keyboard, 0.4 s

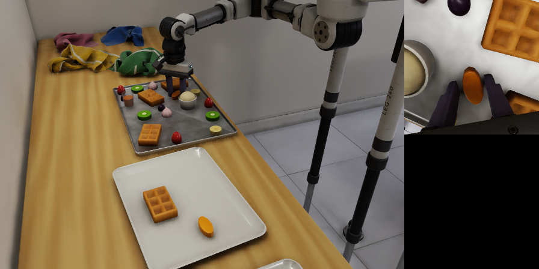R -97 564 1118, 0 100 0, -92 0 39, 35. Base. Camera 583, -1 55 84, 100 2 0

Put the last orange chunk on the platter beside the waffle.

> x7
